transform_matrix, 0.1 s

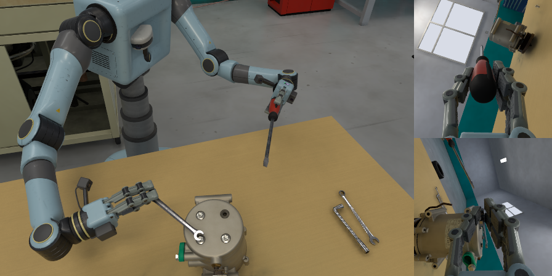R 519 -561 242, 60 77 21, 5 -30 95, 5. L 637 -85 212, 11 -98 15, -22 -17 -96, 30. Camera 851 -938 824, -35 67 -65, 88 47 1
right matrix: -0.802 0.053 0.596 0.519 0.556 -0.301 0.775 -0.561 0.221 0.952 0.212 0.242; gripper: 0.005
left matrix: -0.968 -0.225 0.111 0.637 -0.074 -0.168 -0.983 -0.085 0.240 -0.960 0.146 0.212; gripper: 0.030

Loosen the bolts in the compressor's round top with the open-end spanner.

right matrix: -0.793 0.066 0.606 0.521 0.560 -0.313 0.767 -0.561 0.240 0.947 0.211 0.239; gripper: 0.000
left matrix: -0.968 -0.224 0.111 0.637 -0.074 -0.171 -0.983 -0.085 0.239 -0.960 0.149 0.213; gripper: 0.001
